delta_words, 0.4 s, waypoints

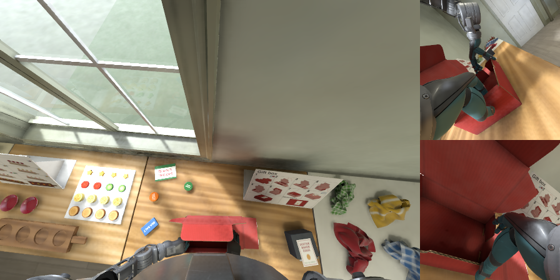R 98 892 -243, -1 100 3, 24 -2 97, 96, tips 14 -7 124, 23 122 117, 2 104 125, -12 97 121. L -140 909 -230, 23 95 21, -97 25 -4, 0, tips 13 -40 123, 17 -59 123, 7 -45 62, -10 -43 56. Base. Head 0 69. Camera 964, 0 93 36, 100 0 0

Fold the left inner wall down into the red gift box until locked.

R right 5 down 13 tipnear 4 close 7t501500500i498477509m501501500r500500500 L right 1 down 15 away 2 tipleft 5t503493498i500501500m500500500r500500500 B500500500 E500500
